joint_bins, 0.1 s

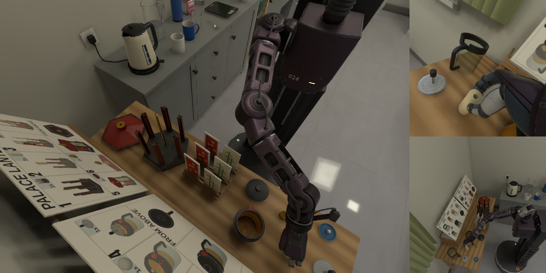R joints 80 -5 -102 53 58 -46 76, 616 162 72, -2 26 -97, 100 8 0, 25, tips 13 20 104, 20 57 105, 5 57 105, -8 34 54, -18 33 49. Torso joints 676. Base. Camera 758 -68 732, -48 -24 -84, -45 89 1

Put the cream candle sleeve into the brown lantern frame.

129 130 136 132 126 122 126 31 128 128 128 128 126 128 127 127 128 128 128 128 128 128 128 128 128 128 128
